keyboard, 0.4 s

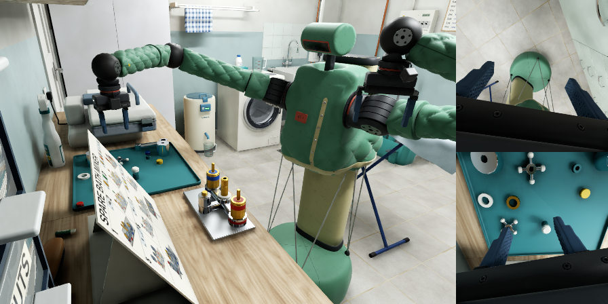R -390 345 963, 1 100 0, 81 -1 59, 64. L 415 227 743, 0 100 1, -96 0 29, 110. Base. Camera 1384, 1 41 91, 100 -2 0

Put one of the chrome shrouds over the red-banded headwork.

R> a78 f35 w31 q16
